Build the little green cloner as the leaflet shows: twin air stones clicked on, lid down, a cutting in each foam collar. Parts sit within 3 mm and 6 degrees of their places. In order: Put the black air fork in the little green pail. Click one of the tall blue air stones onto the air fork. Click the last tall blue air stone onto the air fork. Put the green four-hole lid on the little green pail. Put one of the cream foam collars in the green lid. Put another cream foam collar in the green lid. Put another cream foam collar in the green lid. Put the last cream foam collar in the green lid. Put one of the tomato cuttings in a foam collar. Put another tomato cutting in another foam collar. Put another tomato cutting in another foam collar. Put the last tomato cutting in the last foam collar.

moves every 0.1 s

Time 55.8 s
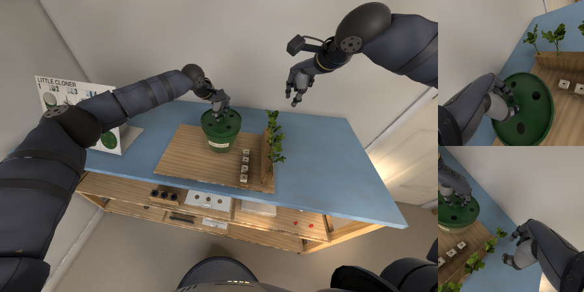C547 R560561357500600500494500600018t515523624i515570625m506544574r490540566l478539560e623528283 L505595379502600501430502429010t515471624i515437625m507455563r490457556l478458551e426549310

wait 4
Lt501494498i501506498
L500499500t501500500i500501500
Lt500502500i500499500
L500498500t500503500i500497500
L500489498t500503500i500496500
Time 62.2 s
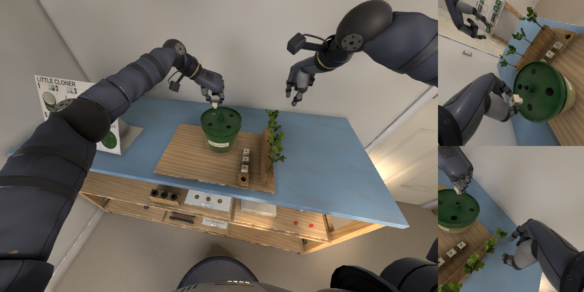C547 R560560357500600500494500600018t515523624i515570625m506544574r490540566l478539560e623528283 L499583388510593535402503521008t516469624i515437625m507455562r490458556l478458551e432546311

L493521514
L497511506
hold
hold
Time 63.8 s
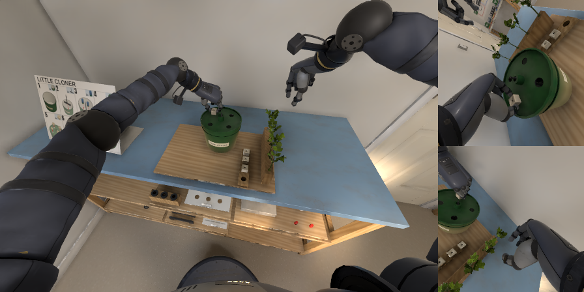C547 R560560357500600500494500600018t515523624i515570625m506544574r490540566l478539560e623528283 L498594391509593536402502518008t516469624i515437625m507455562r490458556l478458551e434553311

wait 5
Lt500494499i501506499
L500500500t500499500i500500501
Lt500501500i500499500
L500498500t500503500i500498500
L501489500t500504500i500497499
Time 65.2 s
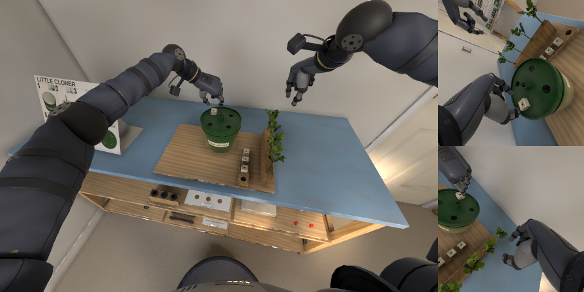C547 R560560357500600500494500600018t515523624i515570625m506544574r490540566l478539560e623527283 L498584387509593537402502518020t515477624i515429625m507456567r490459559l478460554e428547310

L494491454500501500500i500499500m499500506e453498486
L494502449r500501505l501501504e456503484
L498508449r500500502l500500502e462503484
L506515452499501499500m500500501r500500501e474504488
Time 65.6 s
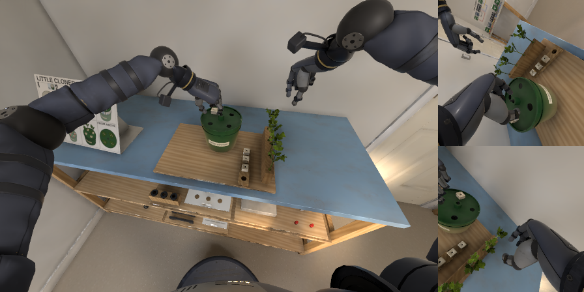C547 R560560357500600500494500600018t515523624i515570625m506544574r490540566l478539560e623527283 L496581365508592537402502518022t515479624i515427625m506456573r490460565l479461559e410547304

L515520457m500500501l500500501e485504493
L523528463499501500500
L529530471
L533533478
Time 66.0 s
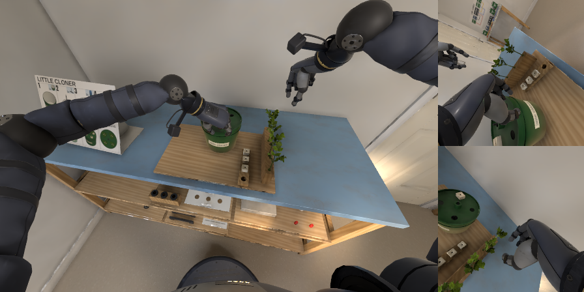C547 R560560357500600500494500600018t515523624i515570625m506544574r490540566l478539560e623528283 L503590350509593537402502519022t515479624i515427625m506456574r490460566l478461560e407550303

L534534482
L535534484500501500500e524512510
L535534484e525514509
L533535484e526515508
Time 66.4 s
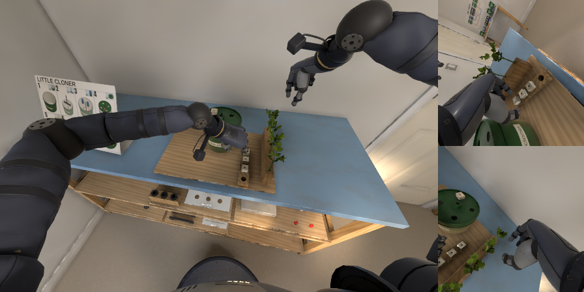C547 R560560357500600500494500600018t515523624i515570625m506544574r490540566l478539560e623528283 L520607341509593536402502520022t515479624i515427625m506456574r490460566l478461560e417556307

L529537484
L518533488
L507528493
L501519497
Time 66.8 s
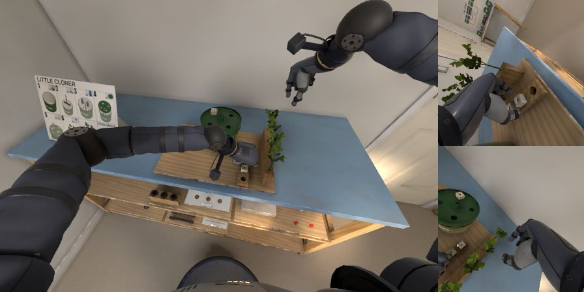C547 R560560357500600500494500600018t515523624i515570625m506544574r490540566l478539560e623528283 L528622336509593536402502520022t515479624i515427625m506456574r490460566l478461560e424563308

L499512499
hold
L500501500
hold
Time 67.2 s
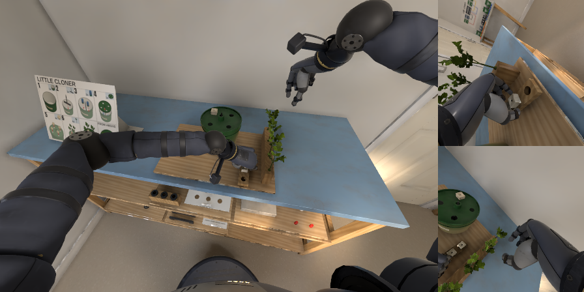C547 R560560357500600500494500600018t515523624i515570625m506544574r490540566l478539560e623528283 L528625336510593536402502520022t515479624i515427625m506456574r490460566l478461560e425565308

L500500500
hold
hold
L500499500500501499500t500495500i500505500
L501499501500502499500
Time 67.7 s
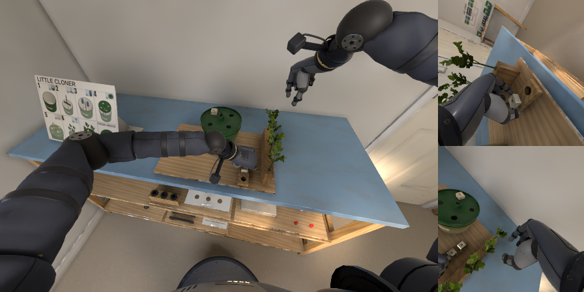C547 R560560357500600500494500600018t515523624i515570625m506544574r490540566l478539560e623528283 L528625336511593536402503521018t515476624i515430626m506456574r490460566l478461560e424566308

Li500505500
Lt500496500i500505500
Li500505500
Lt500496500i500506500
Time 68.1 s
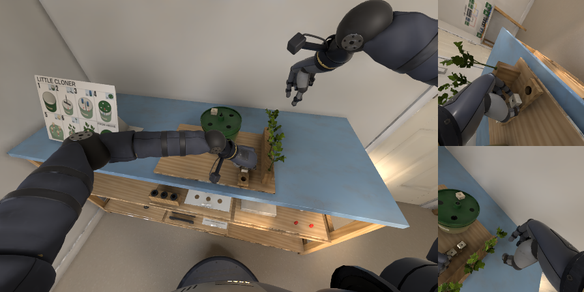C547 R560560357500600500494500600018t515523624i515570625m506544574r490540566l478539560e623528283 L529625336511593536402503522012t515473624i515434626m506456574r490460566l478461560e425566308

Lt500498500i500504499
Lt501493498i501508497m500500498r500500499l501500498
Lt501488497i502512496m500500497r500500497
L500499500t501487496m500500497l501500497
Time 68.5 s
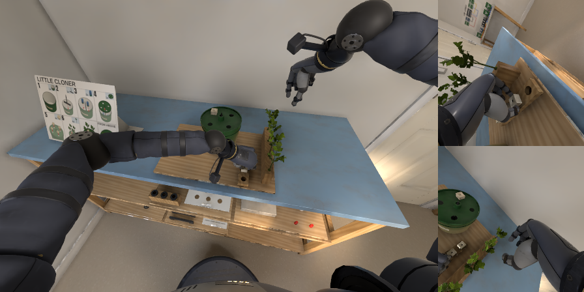C547 R560560357500600500494500600018t515523624i515570625m506544574r490540566l478539560e623528283 L529625336511593536402503522010t515472624i516437625m506456572r490460564l479461558e425566308

L500492500t501487497i501511497m500500497r500500497
L500484500i501511497m500500497r500500497l501500497
L499474502m500500497
L498466505t501489497m500500497r500500497l500500498e498479503
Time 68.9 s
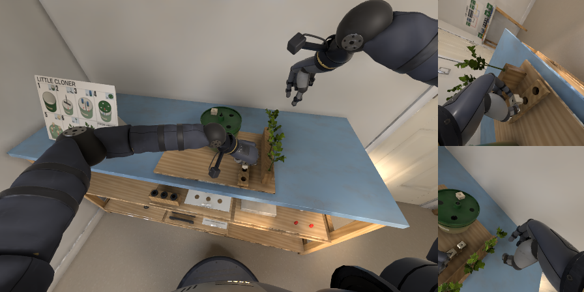C547 R560560357500600500494500600018t515523624i515570625m506544574r490540566l478539560e623528283 L528616337511593536402503522008t515470624i515437625m506456568r490460561l479461555e424562308

L496460513m500500497l500500498e499477503
L495457521m500500497r500499497l500500498e499478502
L494457526e501479502
L493458527m500500497l500499499
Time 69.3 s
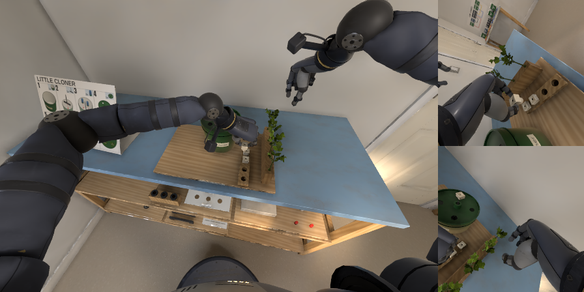C547 R560559357500600500494500600018t515523624i515570625m506544574r490540566l478539560e623527283 L526597346511593536402503522008t515470624i515437625m506456565r490460558l479461552e424552309

L493459529
L493461532m500499498r500499499l500499499
L491467537
L490475541500499500500
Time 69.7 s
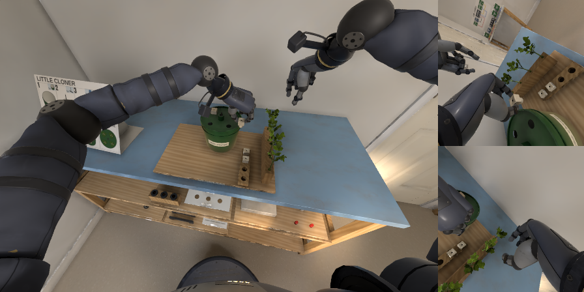C547 R560559357500600500494500600018t515523624i515570625m506544574r490540566l478539560e623527283 L523582361511593536403503522008t515470624i515437625m506455562r490459557l478459552e427547310

L489486545r500499499l500499499e522495505
L488497547e525498504
L488509547
L490517543
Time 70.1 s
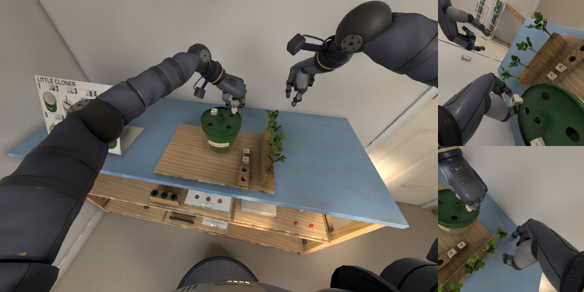C547 R560560357500600500494500600018t515523624i515570625m506544574r490540566l478539560e623528283 L518583381511593535402504522008t515470624i515437625m506455562r490458556l478458551e439547312

L493517528
L496512513501499501500
L498506504
hold
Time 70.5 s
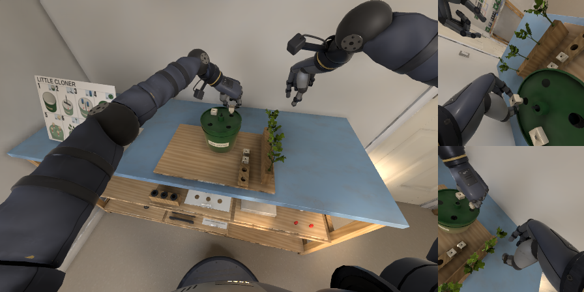C547 R560560357500600500494500600018t515523624i515570625m506544574r490540566l478539560e623528283 L517587387510593536402503521008t515470624i515437625m506455562r490458556l478458551e446549312

hold
hold
hold
L500502500500499500500
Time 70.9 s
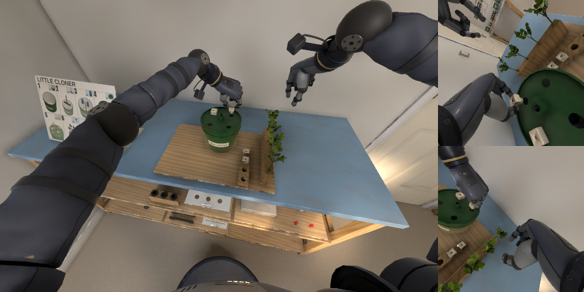C547 R560560357500600500494500600018t515523624i515570625m506544574r490540566l478539560e623528283 L517587387510593536402503521008t515470624i515437625m506455562r490458556l478458551e446550312

L500505500500498500500
L500508499500498500500
L500510499500498500500
L500512500
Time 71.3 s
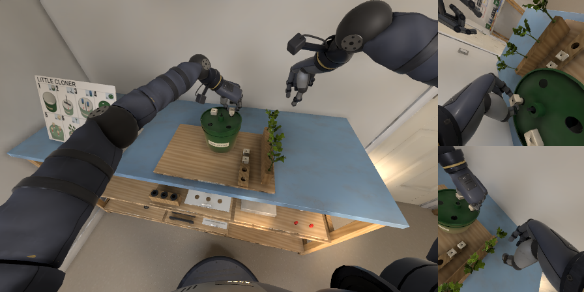C547 R560560357500600500494500600018t515523624i515570625m506544574r490540566l478539560e623528283 L517591387509593536402503518008t515470624i515437625m506455562r490458556l478458551e445551312

L500512500
L500509500
L501505500
hold
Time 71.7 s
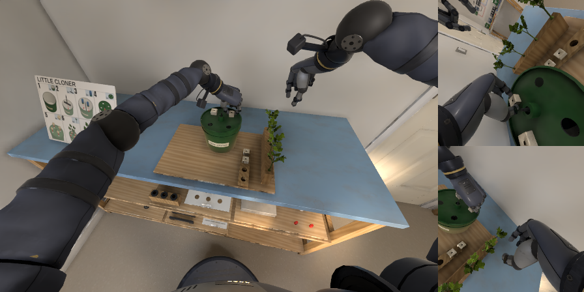C547 R560560357500600500494500600018t515523624i515570625m506544574r490540566l478539560e623528283 L517595387509593536402503518008t515470624i515437625m506455562r490458556l478458551e445554312

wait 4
Lt500494499i501506499
L499499500t501500500i500501500
Lt500502500i500499500
L500498500t500503500i500498500
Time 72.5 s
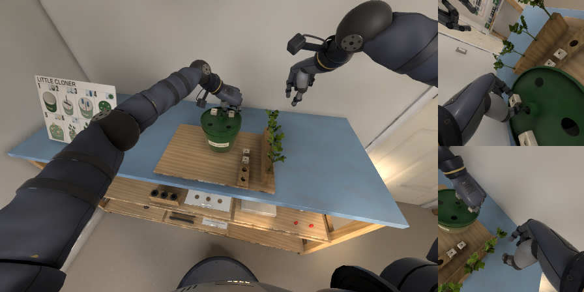C547 R560560357500600500494500600018t515523624i515570625m506544574r490540566l478539560e623528283 L517594387509593536402503518012t515472624i515436625m506455562r490458556l478458551e445554312

L500489499t500503500i500496500
L500477498t500506500i500493500m500500502r500501502l500501501
Re500501500 L501464493m500501506r500502506l501502505e493479500
L502458485i500496500r500501505l500501504e486476499
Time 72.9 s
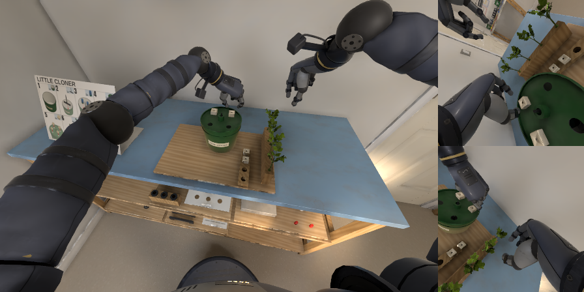C547 R560560357500600500494500600018t515523624i515570625m506544574r490540566l478539560e623528283 L517583385509593537402503518020t515478624i515429625m506456566r490460560l478460554e444548312

L498467472m500500506l501502504e471483498
L494484459500501500500m500500506r500500502l501501504e457492495
L494503453l501500504
L498515454m500501503r500500502
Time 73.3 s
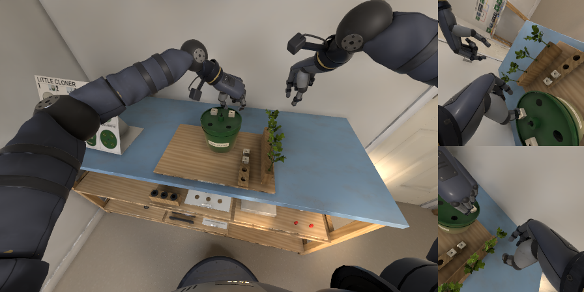C547 R560560357500600500494500600018t515523624i515570625m506544574r490540566l478539560e623528283 L516577370509592537402502518022t515479624i515428626m506456572r490460563l479461558e428544310

L508527459499501500500r500500502
L518532465m500500501r500500502l500500501
L524536472499501500500r500500502e503510501
L525538477
